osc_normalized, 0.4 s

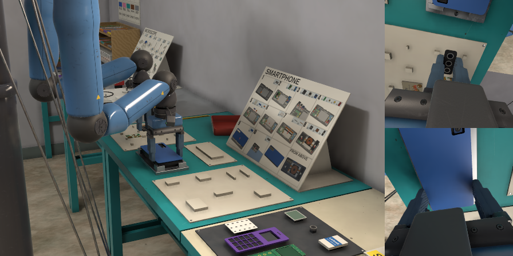R 349 -51 37, 0 -1 -100, 100 0 0, 79. L 350 158 67, 0 0 -100, -100 0 0, 19. Base. Camera -170 -1396 585, 39 87 -31, 91 -41 0

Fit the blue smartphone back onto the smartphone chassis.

[0.001, -0.001, 0.005, 0.006, 0.002, -0.001, -1.00, 0.000, 0.000, 0.000, 0.000, 0.000, 0.000, 0.64, 0.000, 0.000, 0.000]
